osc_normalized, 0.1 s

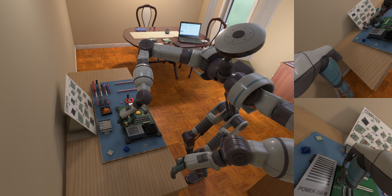R 722 -93 60, -1 1 -100, 99 -17 -1, 3, tips 25 40 133, 27 74 136, 9 55 81. L 558 415 236, -1 1 -100, -94 34 1, 119, tips 22 14 152, 30 -130 154, 6 -130 154. Base. Camera 918 674 949, -31 -72 -63, -94 33 9

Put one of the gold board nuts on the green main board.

[0.001, -0.001, -0.008, 0.000, 0.000, 0.000, 1.00, 0.000, 0.000, 0.000, 0.000, 0.000, 0.000, 0.000, 0.000, 0.000, 0.000, 0.000, 0.000, 0.000, 0.000, 0.000, -1.00, 0.000, 0.000, 0.000, 0.000, 0.000, 0.000, 0.000, 0.000, 0.000, 0.000, 0.000, 0.000]
